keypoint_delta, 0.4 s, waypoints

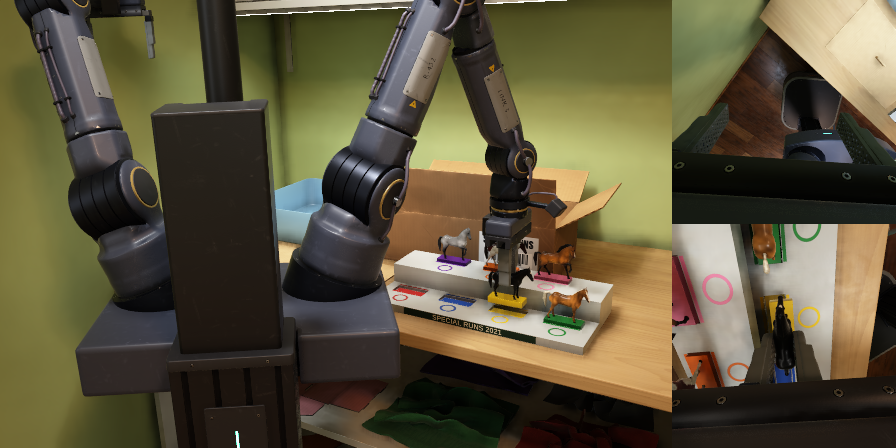R 296 477 1154, 1 100 -1, -56 0 -83, 18. L -447 61 1437, 0 100 0, 100 0 4, 110. Base. Camera 565, -1 30 95, 100 4 0

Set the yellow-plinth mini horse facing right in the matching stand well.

R494516515513499485519500495 L500499500501501500501501500 B500500500
